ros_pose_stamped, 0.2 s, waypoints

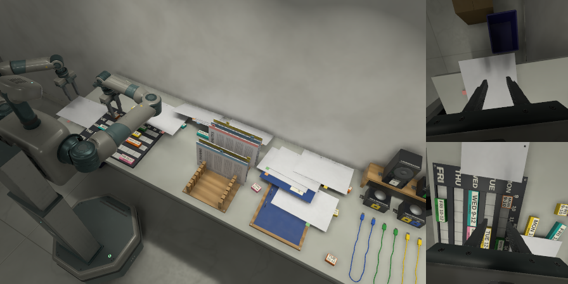R 532 72 103, 0 -2 -100, 100 -1 0, 54. L 525 432 87, 0 -5 -100, 100 0 0, 54. Base. Camera -316 -1044 1387, 56 29 -77, 48 -88 2
right_pose: {position: {x: 0.5318, y: 0.0724, z: 0.1032}, orientation: {x: 0.710, y: 0.704, z: -0.009, w: 0.008}}
right_gripper: {position: 0.0540}
left_pose: {position: {x: 0.5249, y: 0.4317, z: 0.0872}, orientation: {x: 0.708, y: 0.706, z: -0.017, w: 0.017}}
left_gripper: {position: 0.0540}
base: {forward: 0.0000, left: 0.0000, turn_left: 0.000}

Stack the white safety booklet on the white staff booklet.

right_pose: {position: {x: 0.5505, y: 0.0052, z: 0.1112}, orientation: {x: 0.710, y: 0.704, z: -0.010, w: 0.008}}
left_pose: {position: {x: 0.5442, y: 0.3676, z: 0.0874}, orientation: {x: 0.711, y: 0.703, z: -0.017, w: 0.015}}
base: {forward: -0.0001, left: 0.0000, turn_left: 0.000}
